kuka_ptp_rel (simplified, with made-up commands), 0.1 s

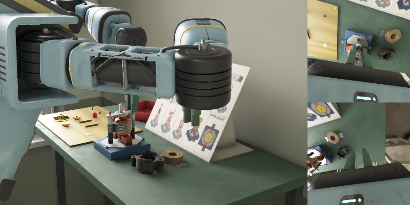R joints 116 69 -82 124 -88 95 -119, 414 -320 162, 0 0 -100, -12 -99 0, 22. L joints 130 6 -104 98 100 -76 83, 433 -40 124, 0 0 -100, -10 -99 0, 17. Torso joints 382. Base. Camera -297 -1055 500, 60 75 -28, 78 -63 0

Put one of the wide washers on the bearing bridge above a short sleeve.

L: GRIP(32.0)
